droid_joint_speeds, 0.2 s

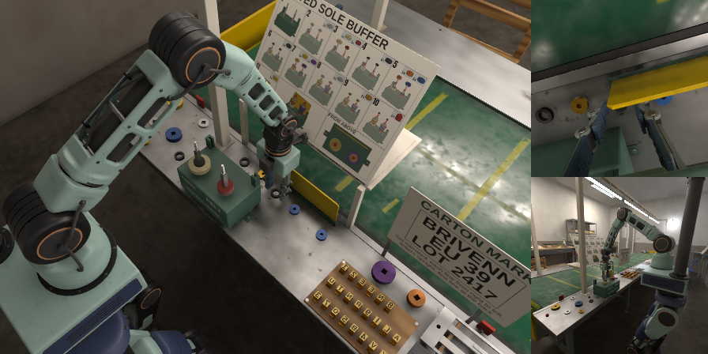R joints 6 52 1 100 -1 27 -6, 528 -48 31, 1 0 -100, 1 -100 0, 43. Torso joints 398. Base. Camera 36 -508 1060, 40 41 -82, 72 -70 0

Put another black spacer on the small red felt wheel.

[-0.01, 0.05, 0.00, -0.03, 0.00, -0.03, 0.01, 0.69, 0.000, 0.000, 0.000, 0.00]
